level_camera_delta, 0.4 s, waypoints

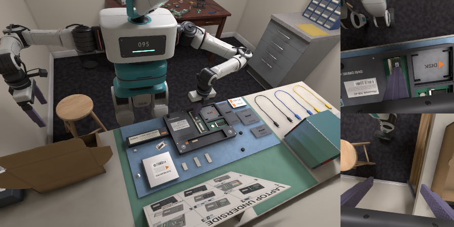R -516 653 493, 0 100 0, 37 0 -93, 128. L 206 719 591, 0 100 0, 93 0 37, 0. Base. Camera 1631, 7 77 63, 100 -9 0

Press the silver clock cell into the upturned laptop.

R500500500 L500451501500500500500 B500500500
